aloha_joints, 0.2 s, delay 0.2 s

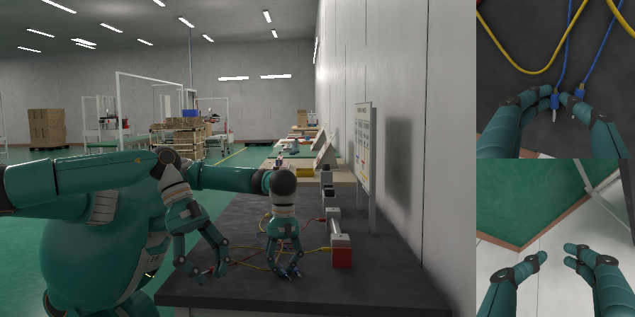R joints 113 112 -66 129 84 -81 -12, 484 -390 138, 48 -19 -86, 48 87 8, 25, tips 0 -22 145, 12 20 146, -12 20 147. L joints 114 27 -62 74 83 -100 -77, 545 -49 17, 0 -2 -100, 84 54 -1, 10, tips 0 14 145, 12 -13 147, -12 -15 147. Torso joints 340. Base. Camera 786 -1045 438, -34 93 -12, 94 34 -3
[1.990, 0.477, -1.077, 1.296, 1.447, -1.739, -1.343, 0.08, 0.000, 0.014, 0.145, 0.012, -0.013, 0.147, -0.012, -0.015, 0.147, 1.968, 1.955, -1.147, 2.251, 1.466, -1.413, -0.217, 0.19, 0.000, -0.022, 0.145, 0.012, 0.020, 0.146, -0.012, 0.020, 0.147, 0.340, 0.000, 0.000, 0.000]

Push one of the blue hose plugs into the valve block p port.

[1.986, 0.475, -1.079, 1.294, 1.446, -1.736, -1.346, 0.10, 0.000, 0.017, 0.146, 0.012, -0.007, 0.147, -0.012, -0.016, 0.147, 1.968, 1.954, -1.147, 2.249, 1.465, -1.413, -0.217, 0.19, 0.000, -0.022, 0.146, 0.012, 0.021, 0.147, -0.012, 0.020, 0.147, 0.340, 0.000, 0.000, 0.000]
